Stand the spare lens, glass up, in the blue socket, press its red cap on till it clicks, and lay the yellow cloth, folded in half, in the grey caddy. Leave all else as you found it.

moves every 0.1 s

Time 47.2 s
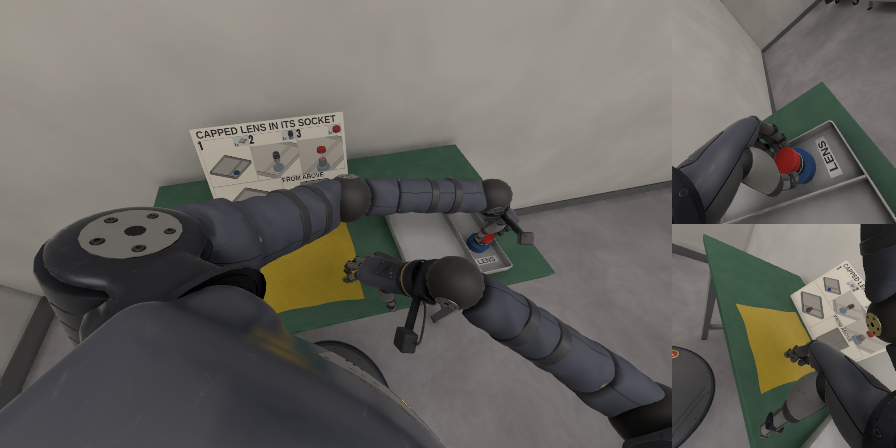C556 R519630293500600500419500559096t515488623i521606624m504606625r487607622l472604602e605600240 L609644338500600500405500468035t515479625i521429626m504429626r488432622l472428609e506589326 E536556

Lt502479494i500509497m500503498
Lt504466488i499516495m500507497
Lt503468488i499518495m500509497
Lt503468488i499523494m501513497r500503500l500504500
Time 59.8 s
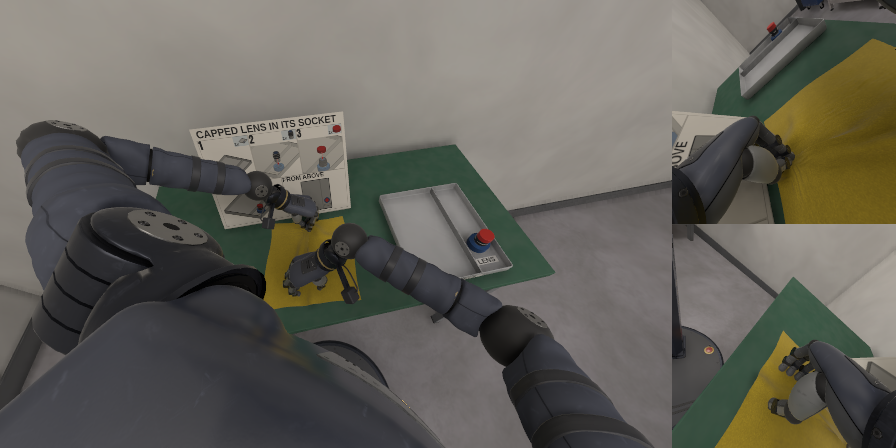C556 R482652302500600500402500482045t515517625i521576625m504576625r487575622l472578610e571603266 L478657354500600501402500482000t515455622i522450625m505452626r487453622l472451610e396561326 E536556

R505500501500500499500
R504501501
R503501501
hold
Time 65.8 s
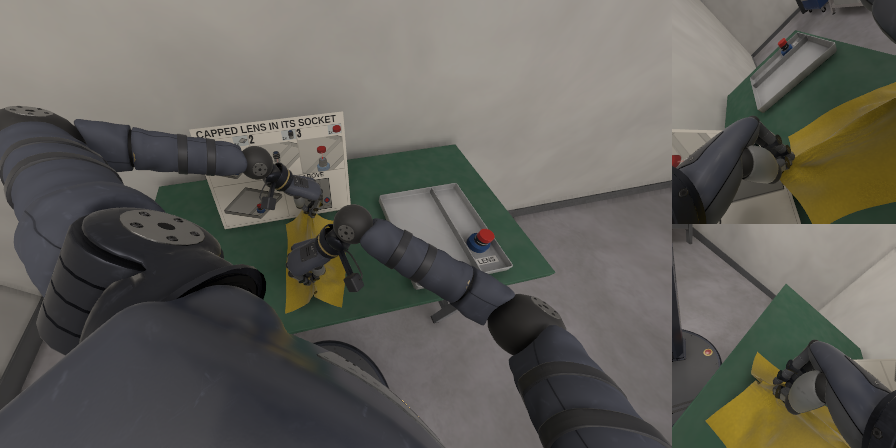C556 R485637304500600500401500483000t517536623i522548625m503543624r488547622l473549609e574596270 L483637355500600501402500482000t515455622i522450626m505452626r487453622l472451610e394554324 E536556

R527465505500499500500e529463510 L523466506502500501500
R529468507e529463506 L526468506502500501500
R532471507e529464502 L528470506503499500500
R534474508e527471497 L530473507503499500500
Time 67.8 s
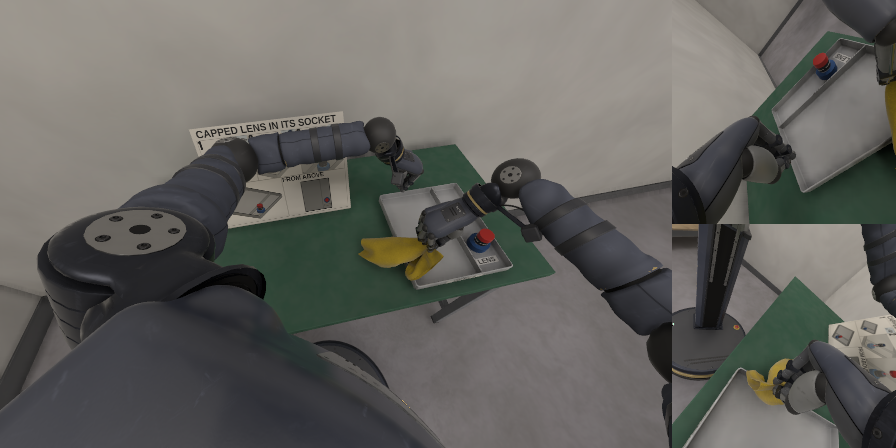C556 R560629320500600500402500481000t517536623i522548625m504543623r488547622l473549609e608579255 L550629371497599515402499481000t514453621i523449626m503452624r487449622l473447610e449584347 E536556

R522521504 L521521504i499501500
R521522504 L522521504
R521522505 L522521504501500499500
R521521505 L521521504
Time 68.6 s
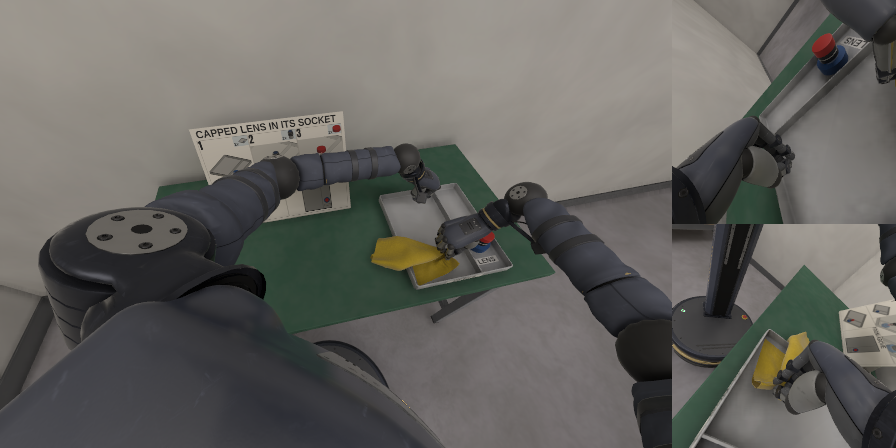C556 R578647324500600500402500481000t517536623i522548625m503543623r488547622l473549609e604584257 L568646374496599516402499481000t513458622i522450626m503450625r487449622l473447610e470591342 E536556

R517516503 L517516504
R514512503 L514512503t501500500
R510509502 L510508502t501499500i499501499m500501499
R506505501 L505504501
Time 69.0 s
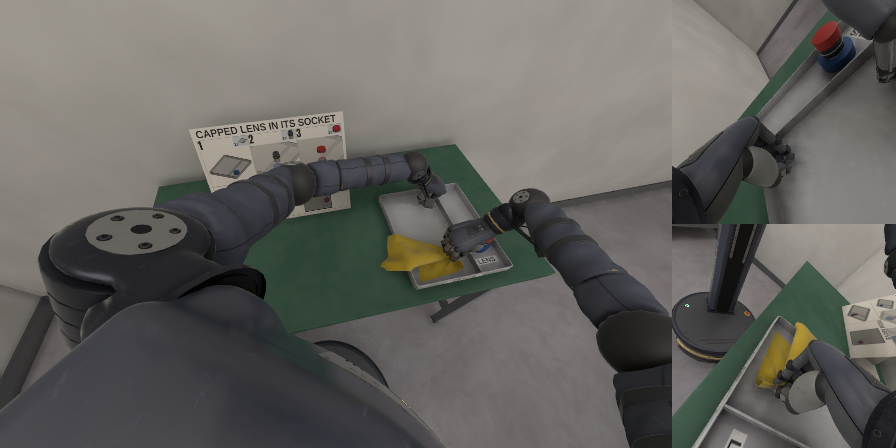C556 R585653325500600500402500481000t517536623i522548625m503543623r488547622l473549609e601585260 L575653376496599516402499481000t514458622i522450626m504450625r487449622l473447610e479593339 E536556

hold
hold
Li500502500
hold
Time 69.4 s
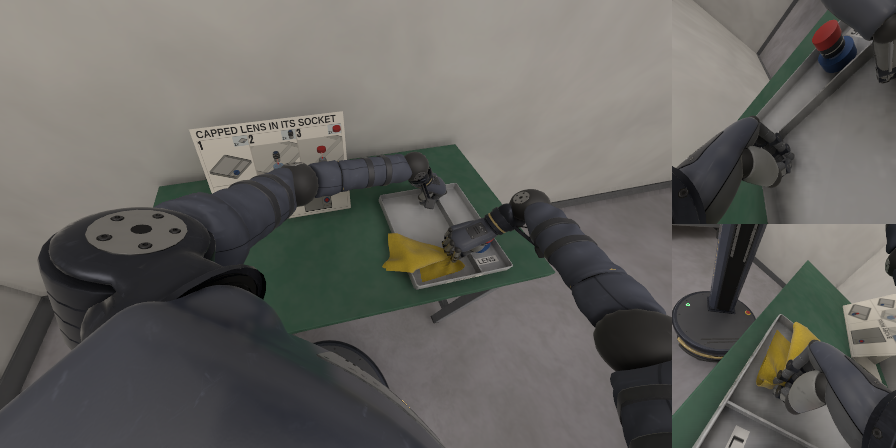C556 R586654325500600500402500481000t517536623i522548625m504543623r488547621l473549609e600585260 L576654376496599517402500481000t514458622i522449626m504450625r487449622l473447610e479593339 E536556

hold
hold
hold
hold
L500489499t501500501i500499500m500499500r500498500l499498500
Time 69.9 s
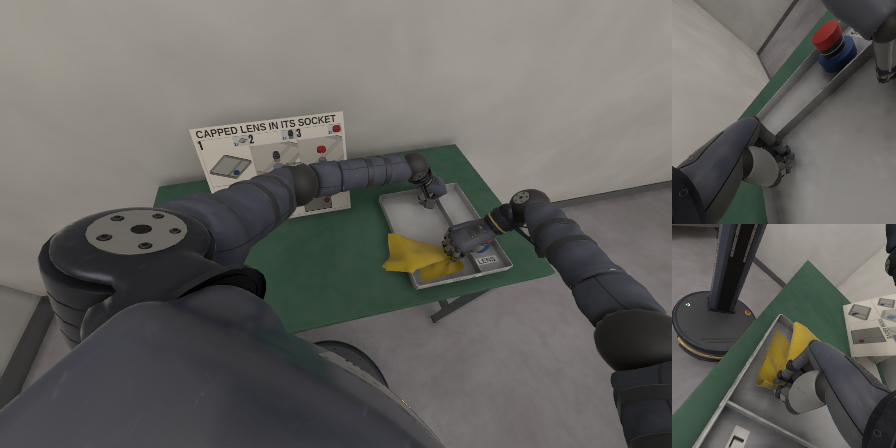C556 R586654325500600500402500481000t517536623i522548625m504543623r488547621l473549609e600585260 L575653376496599517402500481000t514458622i522450626m504450625r487449622l473447610e479593339 E536556

L499477498500498500500t501508502i500491502m500492501r500491500l499491501
L494472491499493499500t501517502i500483502m499478503r500480501l499484500e486492508
L489476482498488498500t501519501i501482500m500484500r500484500l500484500e480497507
L485486477497485498500i499483499m501488499r500491499l501491499
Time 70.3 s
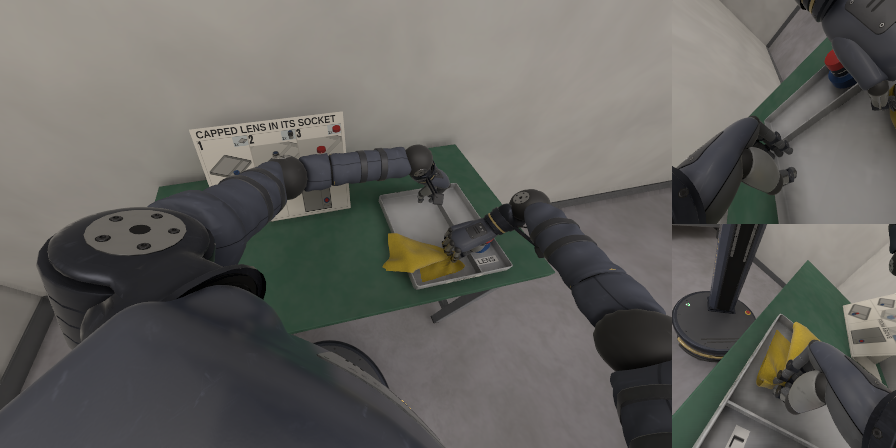C556 R586654325500600500402500481000t517536623i522548625m504543623r488547621l473549609e600585260 L572642371497599515405502468026t514475624i522436628m503432626r487431622l472431610e473590342 E536556

L484497474496483498500i499493497m501495498r500495499l501492499
L485501474496482498500i499493498r500496500
L485501474496482498500i500497500
L484501474496482498500
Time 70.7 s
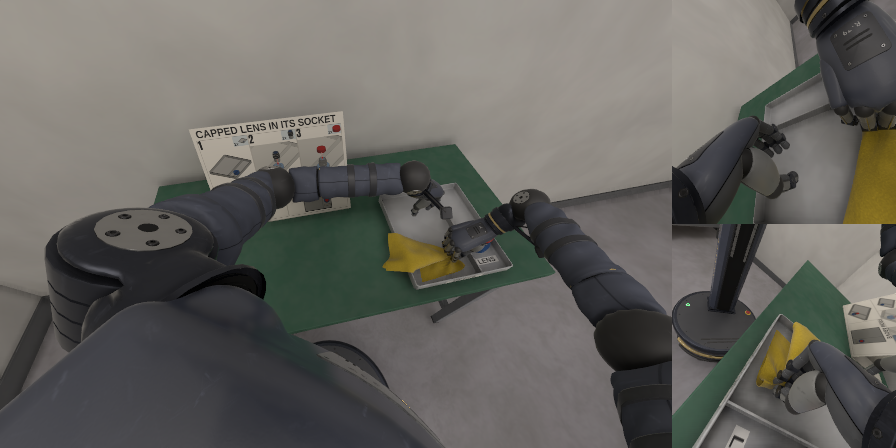C556 R586654325500600500402500481000t517536623i522548625m504543623r488547621l473549609e600585260 L565642359497600508417502444036t515479624i521428625m504428625r487427622l473425609e466596340 E536556

L484502473496483498500i500499500
L484502473496483498500
L485501475496483498500
L488501479497485499500
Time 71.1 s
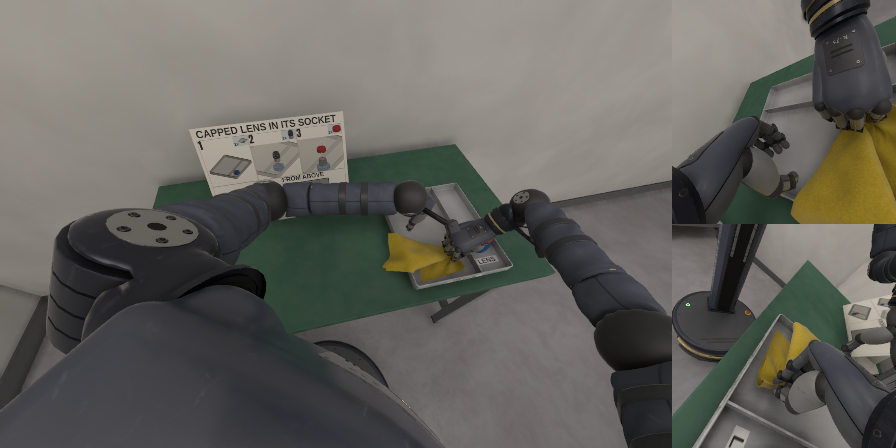C556 R586654325500600500402500481000t517536623i522548625m504543623r488547621l473549609e600585260 L558643348500600502434501425036t515479624i521428625m504428625r487427622l473425609e462603336 E536556

L491501484497489499500e498506495
L495501491
hold
L500500500500500501500
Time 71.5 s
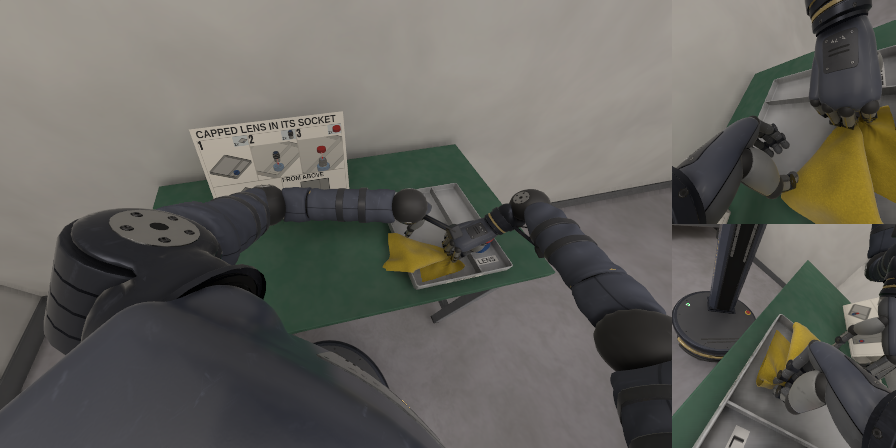C556 R586654325500600500402500481000t517536623i522548625m504543623r488547621l473549609e600585260 L556643344500600500440500420036t515479624i521428625m504428625r487427622l473425609e461604334 E536556

L500500500
L500500500500500500500
R500499500
R503495499 L500500500
R506491499
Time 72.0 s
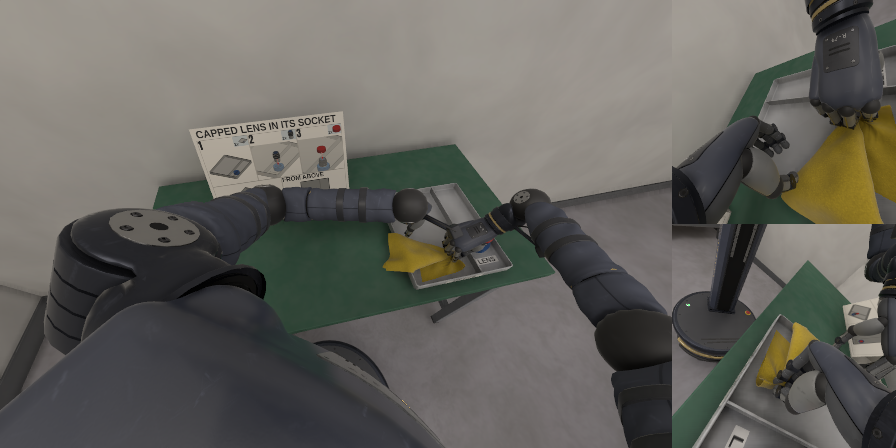C556 R586653325500600500402500481000t517536623i522548625m504543623r488547621l473549609e601585260 L556643344500600500440500420036t515479624i521428625m504428625r487427622l473425609e461604334 E536556

R508491498
R509492498
R510494497
R511496497
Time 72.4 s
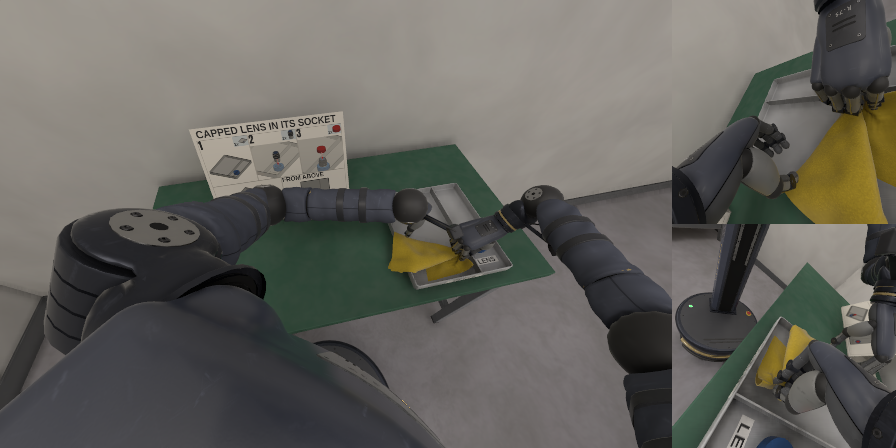C556 R590650324500600500402500481000t517536623i522548625m504543623r488547621l473549609e603583258 L556643344500600500440500420036t515479624i521428625m504428625r487427622l473425609e461604334 E536556

R511497497
R510498497e503495499
R506499498e502495500
hold
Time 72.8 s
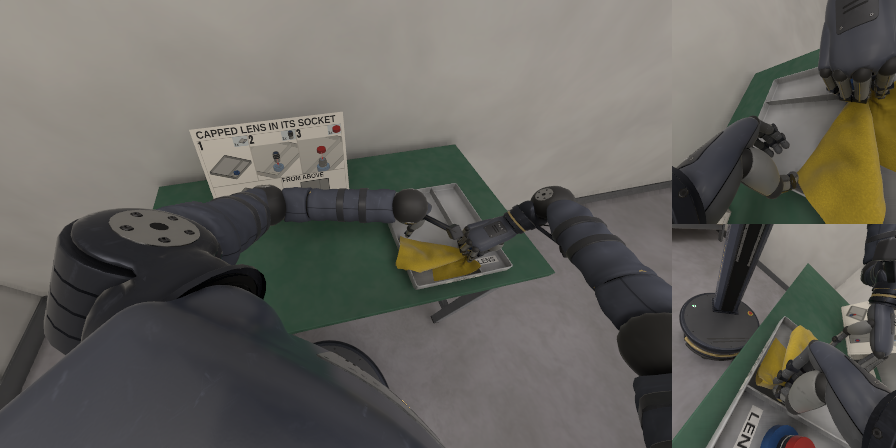C556 R594649323500600500402500481000t517536623i522548625m504543623r488547621l473549609e604582258 L556644344500600500440500420036t515479624i521428625m504428625r487427622l473425609e461604334 E536556

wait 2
R500500500
hold
L500500499500499500500t500504500i500495500m500495500r500495500l500495500
L501502496500495500500
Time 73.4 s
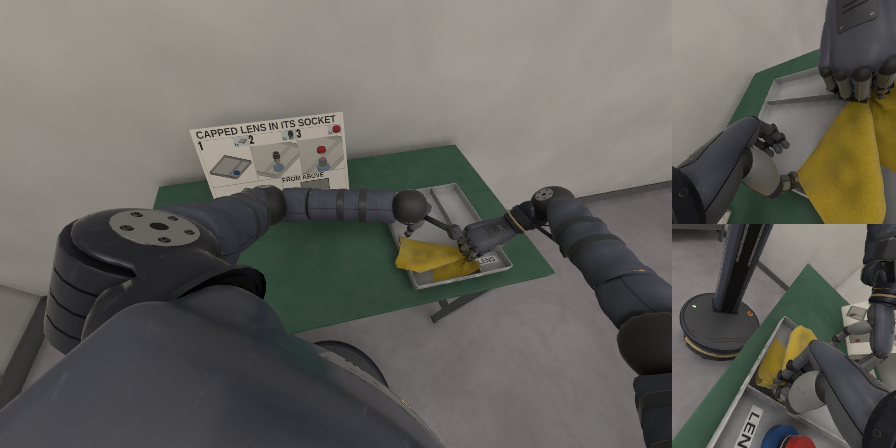C556 R594649323500600500402500481000t517536623i522548625m504543623r488547621l473549609e604582258 L556644344500600500440500420038t515480624i521427625m504427625r487426622l473424609e461605334 E536556

L502504493500491500500
L503505490500487500500
L503506488500485500500
L503508488500485500500
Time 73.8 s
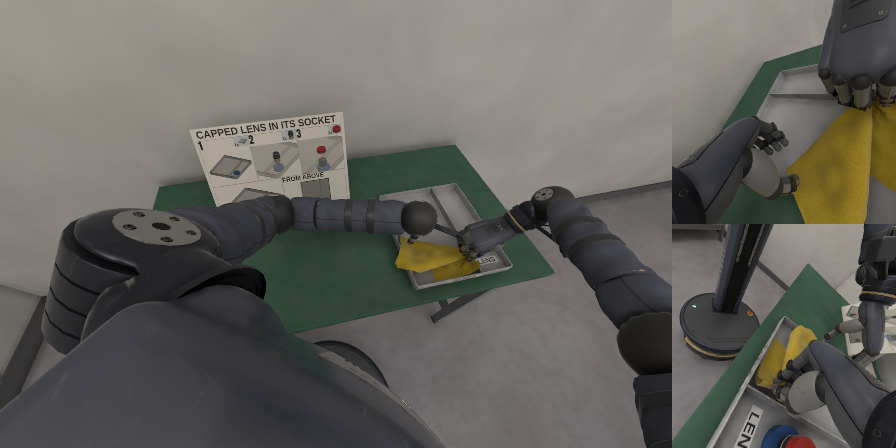C556 R594649323500600500402500481000t517536623i522548625m504543623r488547621l473549609e604582258 L558646340500600500456500410045t514483624i521423625m504423625r487422622l473420609e467609330 E536556

L503510489500485500500
L502514492500489501500
L501517496500495501500
L500516499500498500500
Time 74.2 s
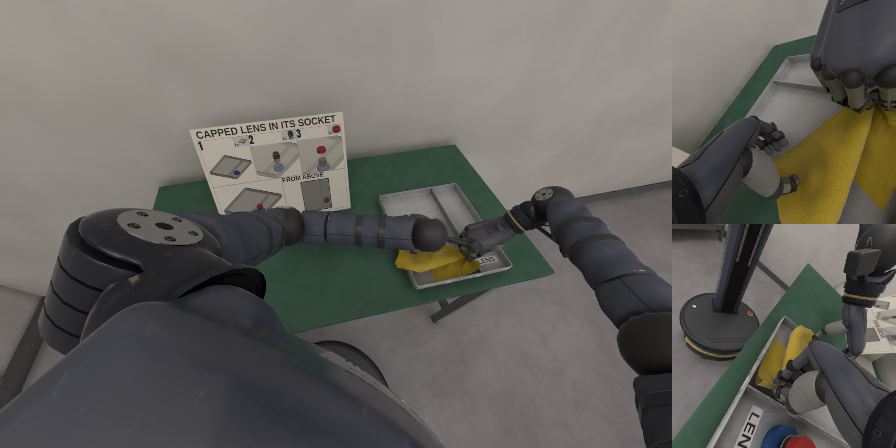C556 R594649323500600500402500481000t517536623i522548625m504543623r488547621l473549609e604582258 L558651337499600499470499404045t514483624i521423625m504423625r487422622l473420609e471613325 E536556

L500513501e499501500
L501509502
L501505504
hold
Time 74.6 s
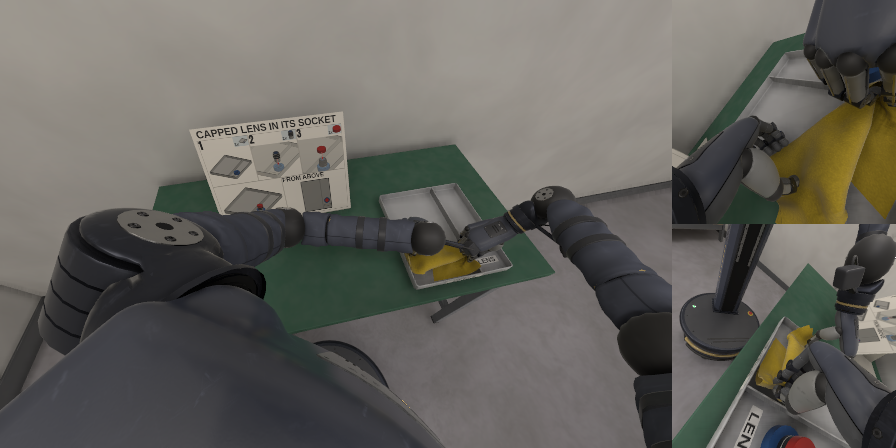C556 R594649323500600500402500481000t517536623i522548625m504543623r488547621l473549609e604582258 L559655338500600499471499404046t514484624i521423625m504423625r487422622l473420609e472613325 E536556

Lt501499500
Lm500499500
L499504501t502499501
Lt501495501i500504501m500503501r500504500l500505500
L500503502i500504500m500504500r500505500l500506500
L500504504i500505500m500505500r500505500l500506500
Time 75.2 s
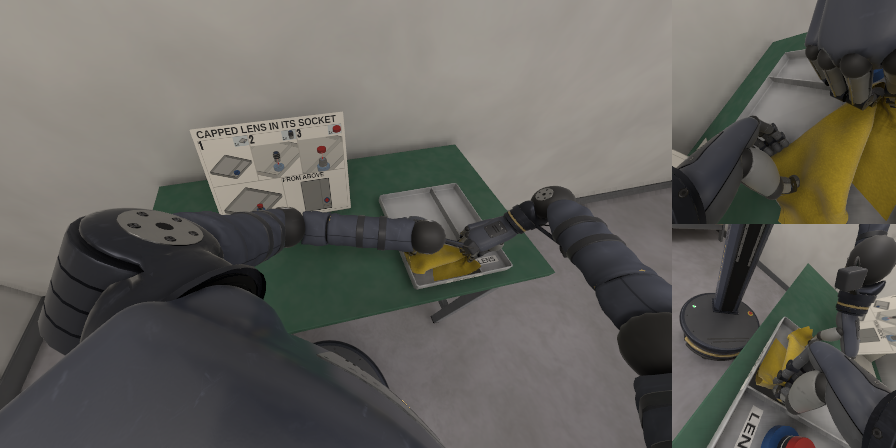C556 R594649323500600500402500481000t517536623i522548625m504543623r488547621l473549609e604582258 L559655338500600499471499404043t514483625i521425626m504426625r487425622l473424609e472612325 E536556

L501504505t501494500i500506500m500505500r500505500l500505500
L500504505i500505500m500505500r500505500l500505500
L500504505t501494500i500506500m500505500r500505500l500505500
L500504505t501493500i500506500m500505500r500505500l500505500
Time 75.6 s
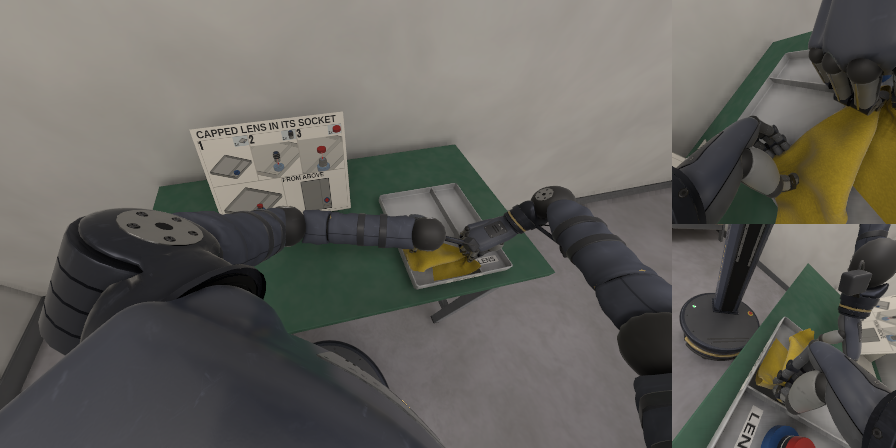C556 R594649323500600500402500481000t517536623i522548625m504543623r488547621l473549609e604582258 L560655340500600499471499404034t514480625i521432626m504432625r487432622l472430609e472612326 E536556

L500504505t501493500i500506500m500505500r500505500l500505500
L501504505t501493499i500506500m500505500r500505500l500505500
L501504505t501492499i500506500m500505500r500505500l500505500
L500504504t501493500i500506500m500505500r500505500l500505500
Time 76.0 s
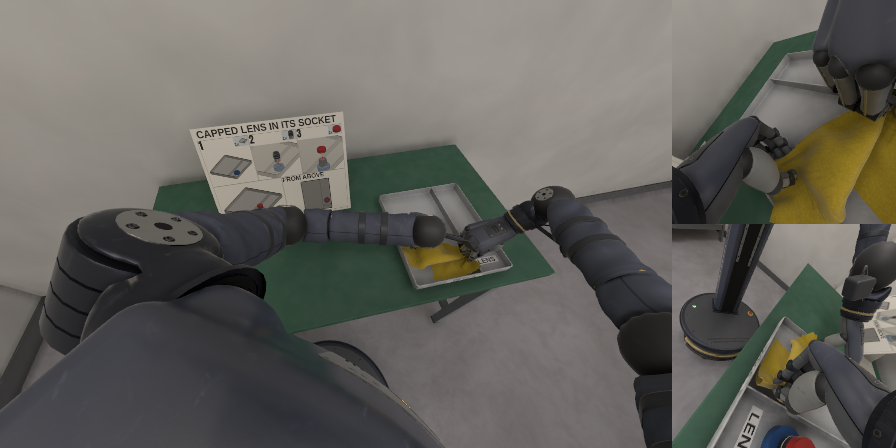C556 R594649323500600500402500481000t517536623i522548625m504543623r488547621l473549609e604582258 L560655342500600499471499404021t514474624i521439626m504438625r487438622l472437609e472612326 E536556

L500502503i500506500m500505500r500505500l500505500
L499501502501500500500t501495500i500506500m500505500r500506500l500505500
Lt500493500i500507500m500505500r500506500l500505500
Lt500493500i500507499m500505500r500506500l500505500
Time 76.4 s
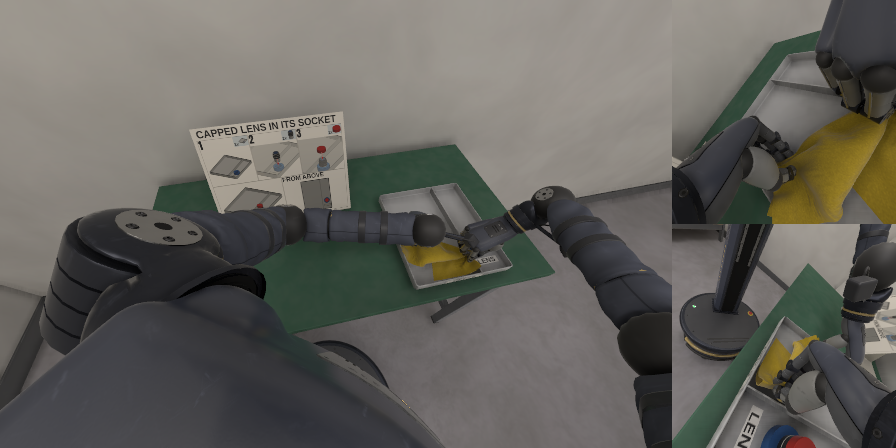C556 R594649323500600500402500481000t517536623i522548625m504543623r488547621l473549609e604582258 L560655342500600500472500404009t515469625i521446626m504444625r487445622l472443609e472611326 E536556

Lt500493500i500507498m500505500r500506500l500505500
Lt501492499m500506499r500506500l500505500
Lm500506500r500505500l501505500
Lt501495498i500503499m500504499
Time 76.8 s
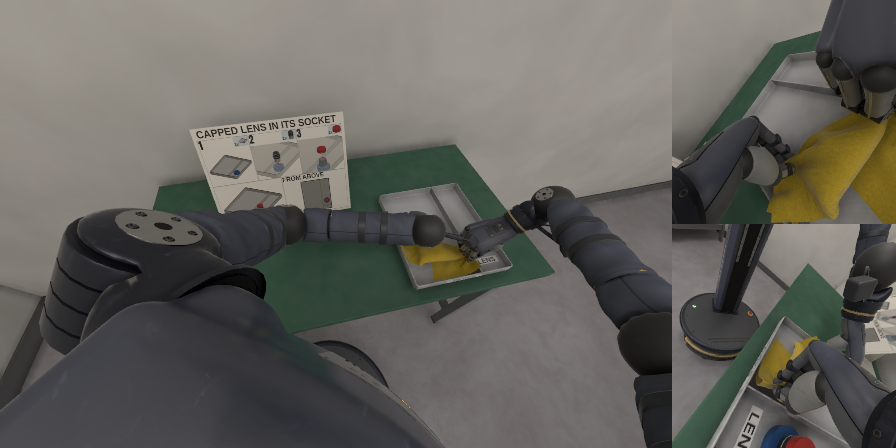C556 R594649323500600500402500481000t517536623i522548625m504543623r488547621l473549609e604582258 L560655342500600500472500404002t515466626i521449626m504449626r487451622l472449609e472611326 E536556

Lt502482494i499509497m500504497
Lt504468487i498516493m501507495
Lt505459480i497521490m501510494
hold
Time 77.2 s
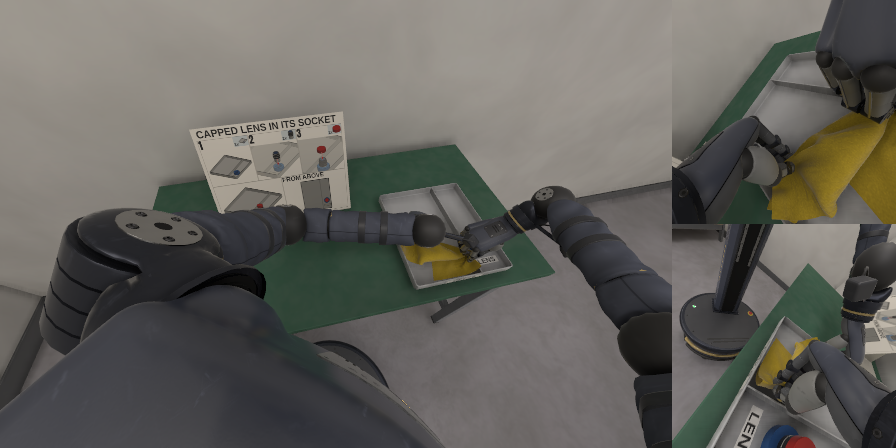C556 R594649323500600500402500481000t517536623i522548625m504543623r488547621l473549609e604582258 L560655342500600500472500404000t515464625i520449626m504449625r487452622l473451609e472611326 E536556

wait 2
L500501500i497522489
L500500500
L500498500
L500495500
L500492500
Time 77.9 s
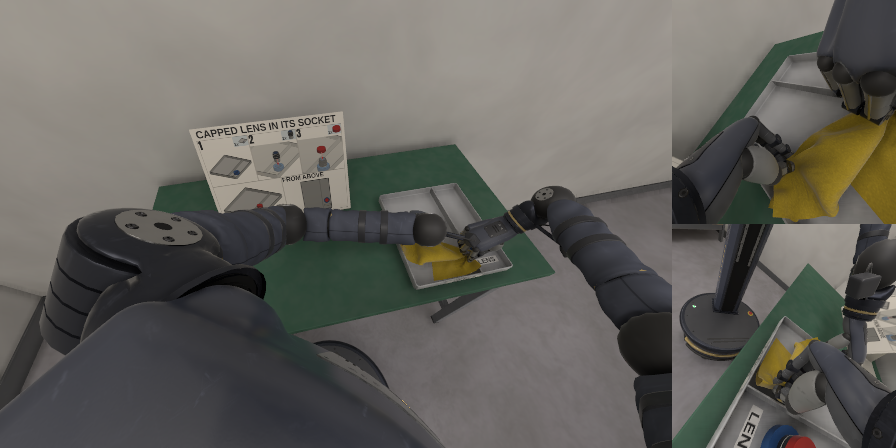C556 R594649323500600500402500481000t517536623i522548625m504543623r488547621l473549609e604582258 L560654342500600500471500404000t515463625i522448626m504449626r487452622l473451609e472611326 E536556

L499491500
L499491500
L500491500
L500492500
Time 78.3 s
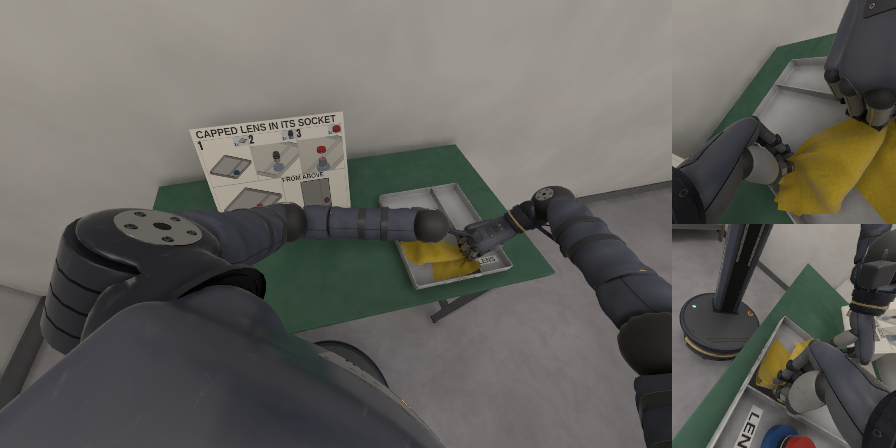C556 R594649323500600500402500481000t517536623i522548625m504543623r488547621l473549609e604582258 L560650342500600500472500404000t515463625i522448626m504449626r487452622l473451609e472610327 E536556

L500494500
L500496500
hold
hold
hold
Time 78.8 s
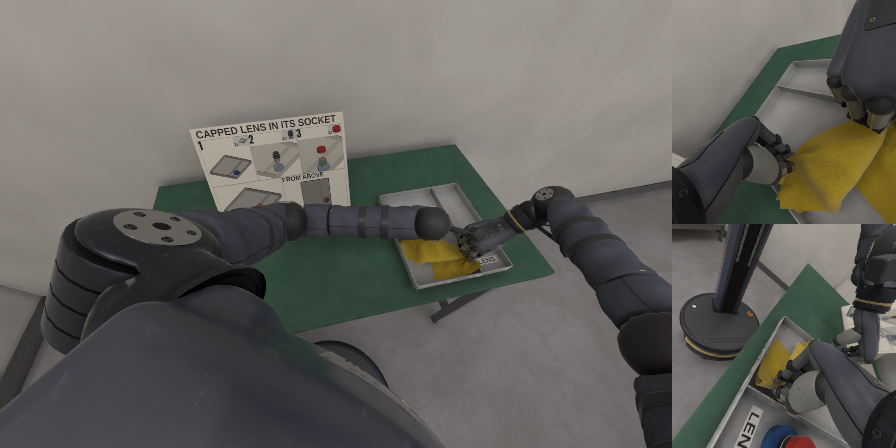C556 R594649323500600500402500481000t517536623i522548625m504543623r488547621l473549609e604582258 L560648342500600500471500404000t515463625i522448626m504449626r487452622l473451609e473610327 E536556

R496490500 L498491502500505500500
R491479500 L495480506500510500500
R488472499 L493473509500514500500e484485518
R484471499 L491472509500516500500e482483519
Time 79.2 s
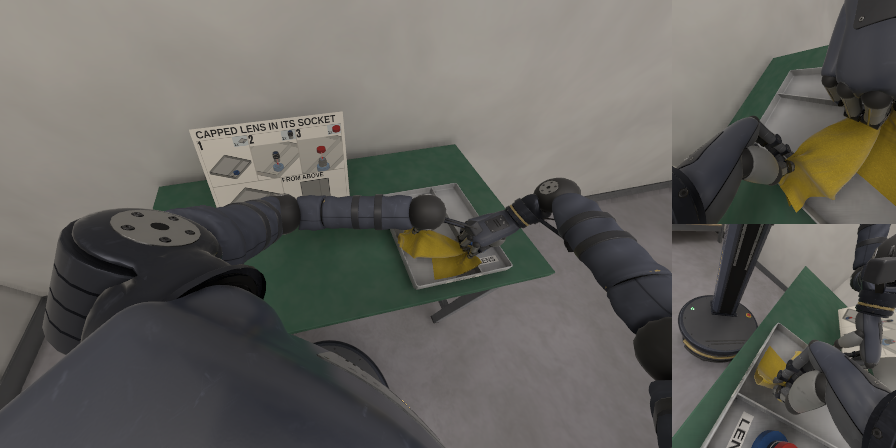C556 R591641323500600500402500481000t517536623i522548625m504543623r488547621l473549609e607580256 L558641344500600500459500409000t515463625i522448626m504449626r487452622l473451609e468606332 E536556

R481472499 L490472510500516500500e479483517
R478473500 L489474511500517500500
R475476500 L488477511500518500500
R472479499 L486479512500518500500
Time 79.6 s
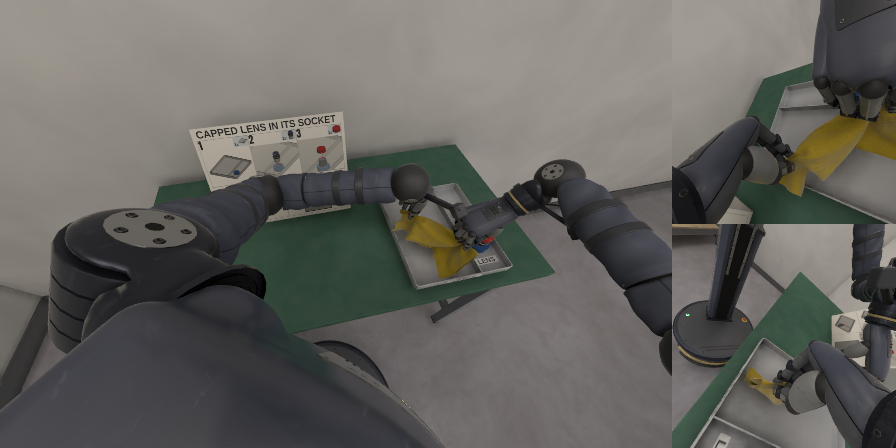C556 R581630323500600500402500481000t517536623i522548625m504543623r488547621l473549609e610576254 L553630349500600500437500423000t515463625i522448626m504448626r487452622l473451609e459599339 E536556

R470482499 L485483512499517500500
R468485499e499495504 L485485512499517500500
R467487499e498495504 L485486512500517500500
R468487499 L485487512500517500500
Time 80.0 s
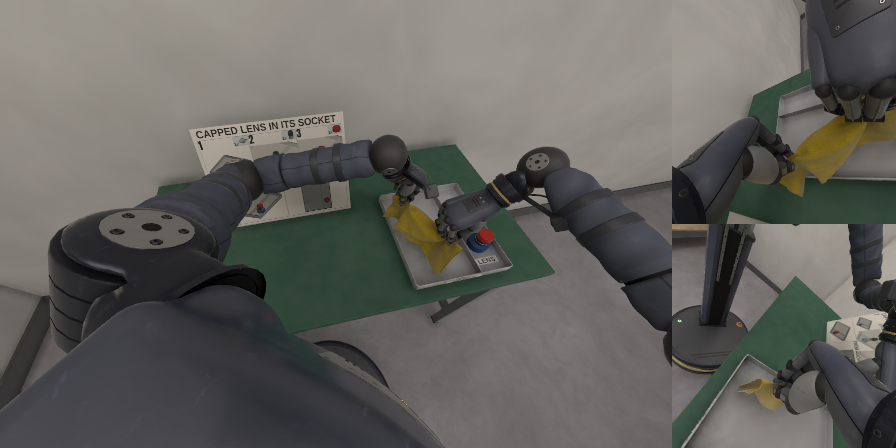C556 R568623323501600500402501480000t517536623i522548625m504543623r488547621l473549609e609575256 L547623354499600500419500442000t515463625i522448626m504448626r487452622l473451609e448592342 E536556

R468487499 L484487511500517500500
R467487499 L484487512500517500500
R467487499 L485487512500517500500
R469488499500500501500 L485488511499516500500
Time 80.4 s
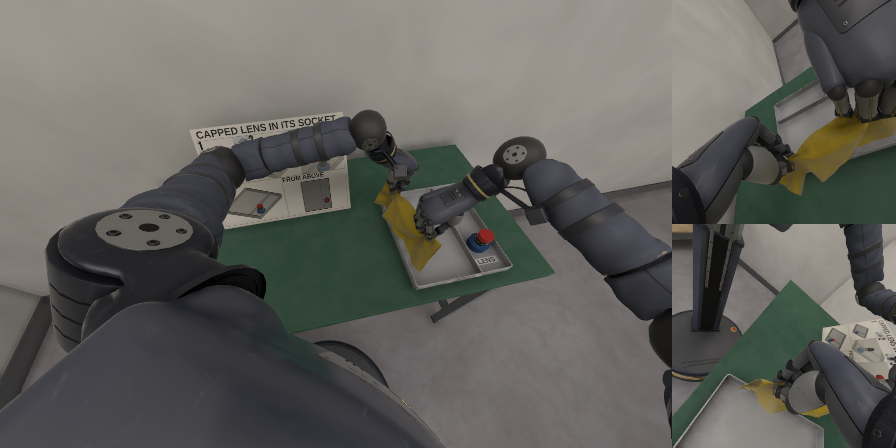C556 R553617322501600500402500481000t517536623i522548625m504543623r488547621l473549609e607574259 L540617359499600500406500465000t515463625i522448626m504448626r487452622l473451609e440586344 E536556

R473490499 L487489509499514499500
R480492499 L491492507500511499500
R489495499 L495496504500506500500
hold
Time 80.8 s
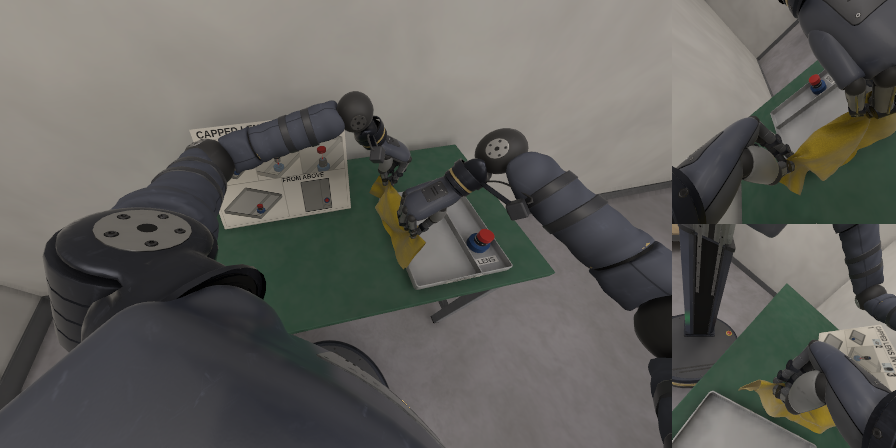C556 R544614322500600500402500480000t517536623i522548625m504543623r488547621l473549609e604574262 L536614363500600500402500480000t515463625i522448626m504448626r487452622l473451609e436583344 E536556

R501500500
hold
hold
hold
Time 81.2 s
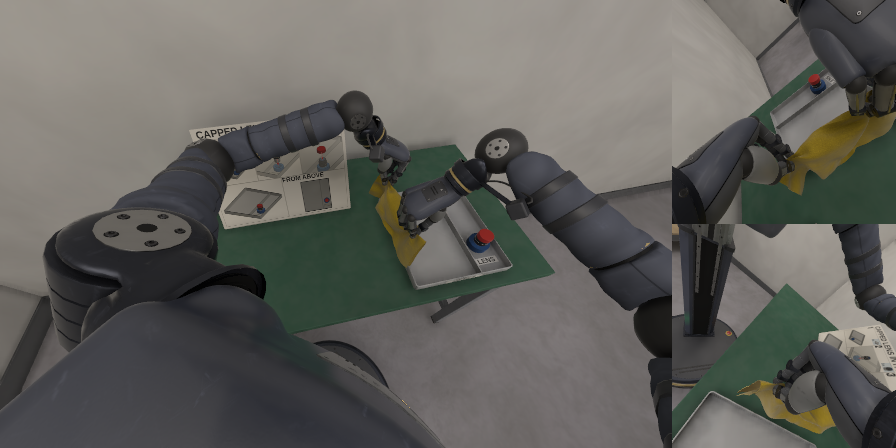C556 R544614322500600500402500480000t517536623i522548625m504543623r488547621l473549609e604574262 L536614363500600500402500480000t515463625i522448626m504448626r487452622l473451609e436583345 E536556

hold
L500500499
hold
hold
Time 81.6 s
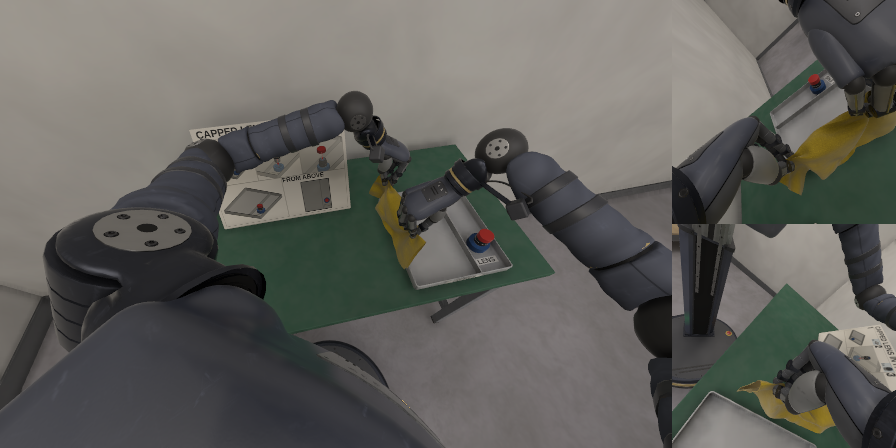C556 R544614322500600500402500480000t517536623i522548625m504543623r488547621l473549609e604574262 L536614362500600500402500480000t515463625i522448626m504448626r487452622l473451609e436583344 E536556

hold
hold
hold
hold
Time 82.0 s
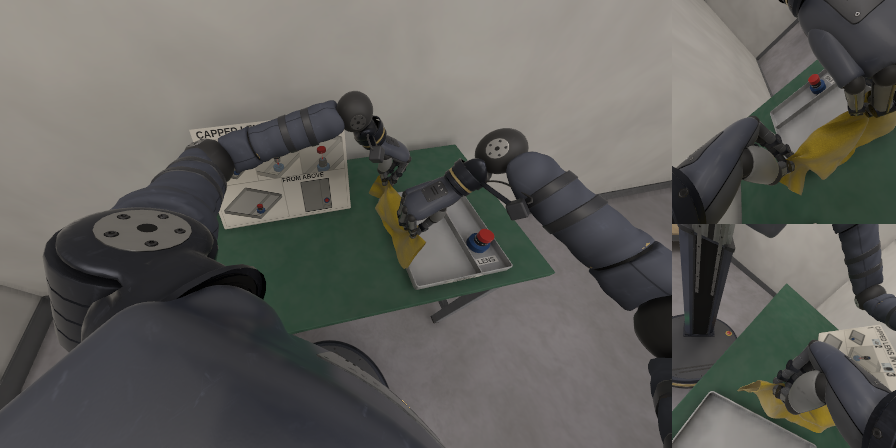C556 R544614322500600500402500480000t517536623i522548625m504543623r488547621l473549609e604574262 L536614362500600500402500480000t515463625i522448626m504448626r487452622l473451609e436583344 E536556

hold
R504504494e507499493 L502504506
R509509489 L505509511
R516514493 L512514509
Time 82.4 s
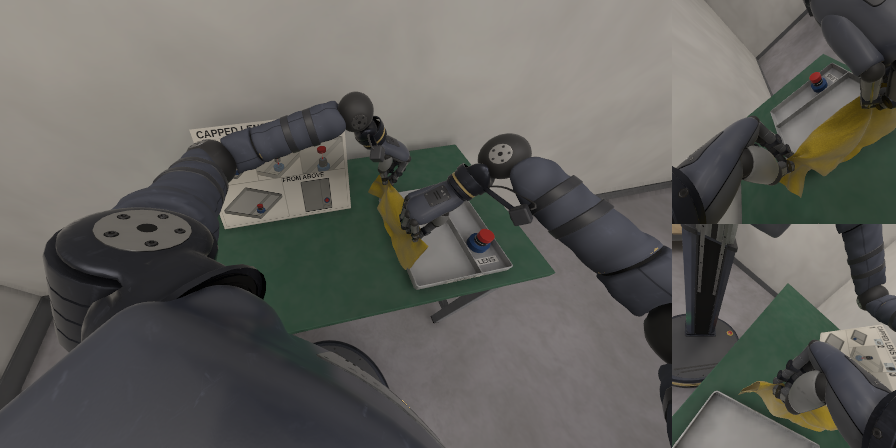C556 R546615320500600500402500481000t517536623i522548625m504543623r488547621l473549609e607574260 L537616365500600499402500480000t515463625i522448626m504448626r487452622l473451609e437583345 E536556

R520519500 L519519505
R521522504 L521522504
R521522505 L521522504501500500500
R521521504 L521521504
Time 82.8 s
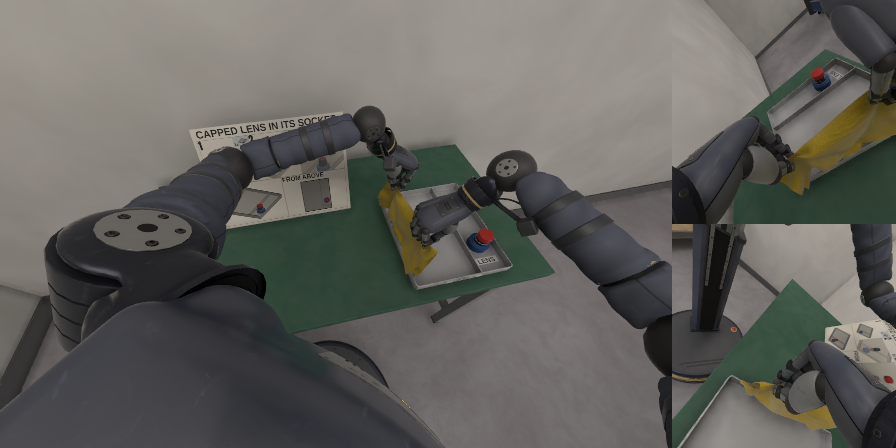C556 R554623321499600500402499481000t517536623i522548625m504543623r488547621l473549609e607577257 L544624367500600499402500480000t515463625i522448626m504448626r487452622l473451609e445588344 E536556

R521521504 L521521504
R521521504 L521521504
R521521504 L521521504
R521521504 L521521505
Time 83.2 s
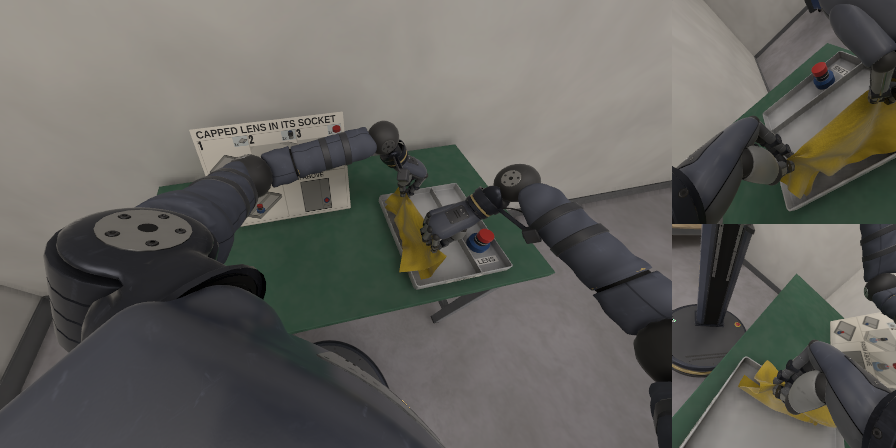C556 R564634323499600500402499481000t517536623i522548625m504543623r488547621l473549609e607581256 L555634369500600500402500480000t515463625i522448626m504448626r487452622l473451609e455592343 E536556

R521521504 L521521504
R521521504 L521521504
R521521504 L521521504
R521521505e494501506 L520521504
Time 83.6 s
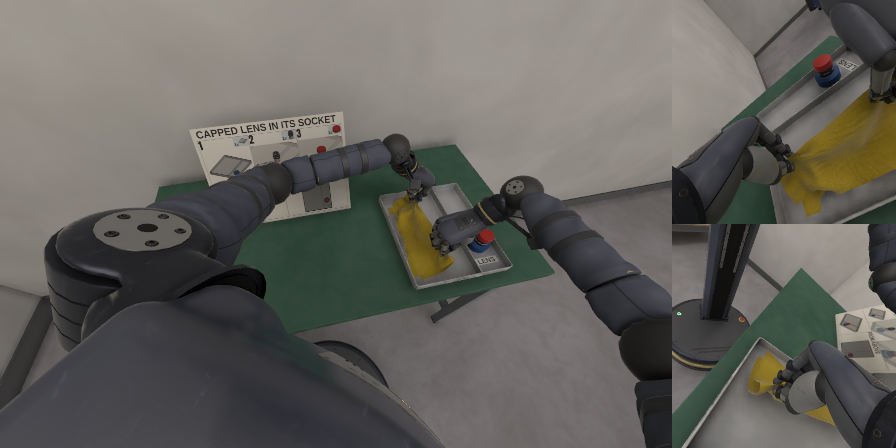C556 R574643324499600499402499481000t517536623i522548625m503543623r488547621l473549609e604583257 L564644371500600500402500480000t515462625i522448626m504448626r487452622l473451609e466595341 E536556

R520520505 L520521504
R519518504 L519519504
R517516503 L517517503
R515512503 L514513503
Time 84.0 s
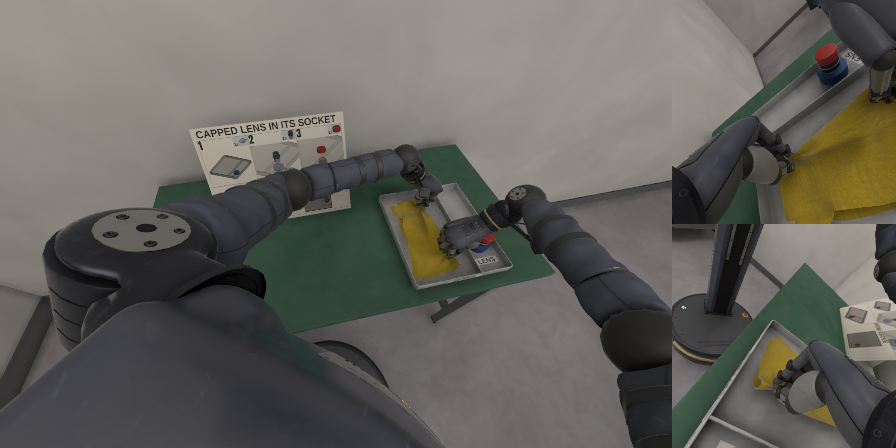C556 R582651326499600500402499481000t517536623i522548625m503543624r488547621l473549609e601584260 L573652372500600500402500480000t515463625i522448626m504448626r487452622l473451609e477596338 E536556

R510509502 L510509502
R505505501 L505504501
hold
hold
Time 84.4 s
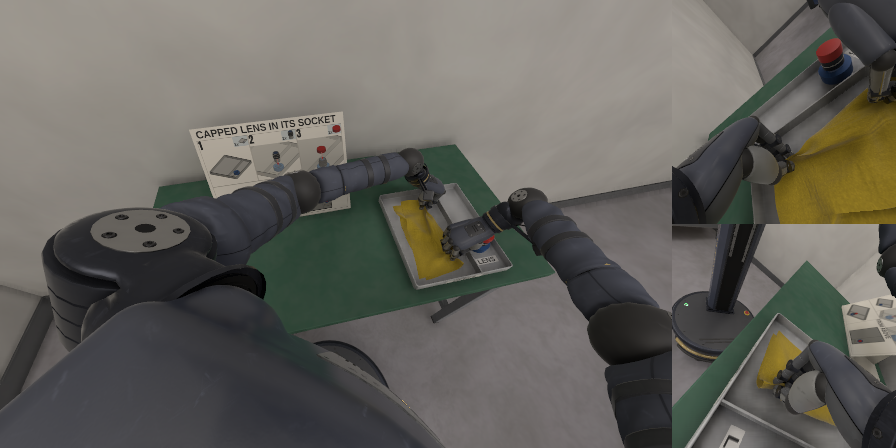C556 R585654327499600500402499480000t517536623i522548625m503543624r488547621l473549609e599584262 L575655373500600500402500480000t515462625i522448626m504448626r487452622l473451609e481596337 E536556

hold
hold
Lt505464481i497521490m500511494r500500499l499499500
L500501500t503477489i498510495m500503496r500494500l499494501
Lt501499497i499492500m500490499r500488500l498487501
